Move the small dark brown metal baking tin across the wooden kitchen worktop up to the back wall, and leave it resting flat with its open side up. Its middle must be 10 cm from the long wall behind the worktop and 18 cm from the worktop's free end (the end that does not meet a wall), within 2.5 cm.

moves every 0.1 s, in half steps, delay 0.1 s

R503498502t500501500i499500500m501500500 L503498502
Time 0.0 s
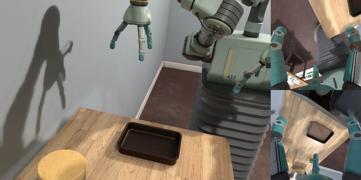C527 R504567461500600500597500476142t500418647i571541647m429541647e568529441 L599575406500600500403500524142t500582647i571459647m429459647e667530415

R502504501499494502500t500509500i492496500m508496500
R502516497496484503500t500512500i490494500m510494500
R502530492493472505500t500511500i491494500m509494500 L501498503
R504542489492464507500t500507499i491495499m509495499 L501498503
R504550489491458509500t500506500i491495500m509495500
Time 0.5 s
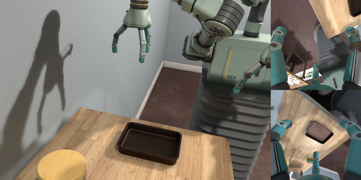C527 R504571460498600497599502488118t500432647i558533647m442533647e569531440 L599575406500600500403500524142t500582647i571459647m429459647e667530415

R504552489489454508500t500505500i491495500m509495500
R502552488489452508500t500506500i490494500m510494500
R502550488488452509500t500507500i490494500m510494500
R502550488488454509500t500508500i490494500m510494500
R503550490488454509500t500508500i490494500m510494500
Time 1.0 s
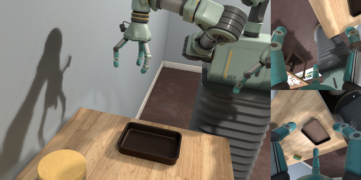C527 R504582457494599488597508521089t500442647i543525647m457525647e571534438 L599575406500600500403500524142t500582647i571459647m429459647e667530415

R503548490489454508500t500508500i490494500m510494500
R502546492491452509500t500508500i490494500m510494500
R502544492491452509500t500509500i495497500m505497500
R502544492488452509500t500512500i496498500m504498500
R502544492488454509500t500508500i499499500m501499500
